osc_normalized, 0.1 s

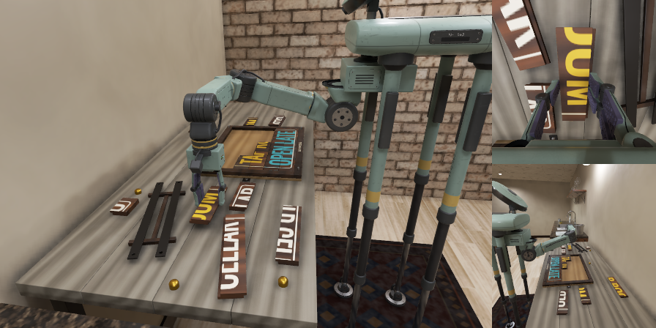R 582 433 42, 0 0 -100, 100 -1 0, 48. Base. Camera 334 1127 479, 19 -89 -42, -98 -19 -4

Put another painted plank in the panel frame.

[-0.011, -0.078, 0.064, 0.000, 0.000, 0.000, 0.36, 0.000, 0.000, 0.000]
